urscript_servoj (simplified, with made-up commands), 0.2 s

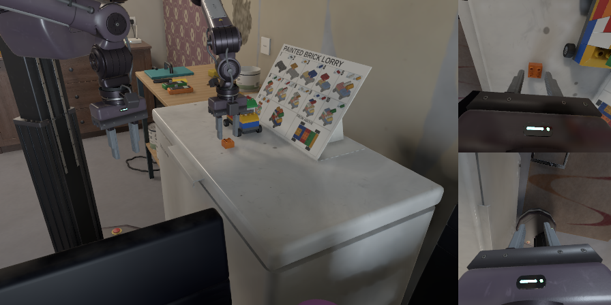R joints 104 60 -120 124 -71 -4 3, 362 -230 123, 0 0 -100, -51 -86 0, 38. L joints 90 17 -118 79 -63 5 107, 505 98 45, 0 0 -100, 72 69 0, 43. Torso joints 810. Base. Camera 802 -813 475, -27 84 -46, 95 31 0
right: servoj([1.8126, 1.0414, -2.0917, 2.1717, -1.2413, -0.0687, 0.0451])
right: rq_move(166)
left: servoj([1.5687, 0.2995, -2.0532, 1.3749, -1.1037, 0.0905, 1.8649])
left: rq_move(155)
set_torso([0.810])
set_base([0.000, 0.000, 0.0000])

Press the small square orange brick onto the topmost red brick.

left: servoj([1.5502, 0.2916, -2.0589, 1.3535, -1.0914, 0.0853, 1.8550])
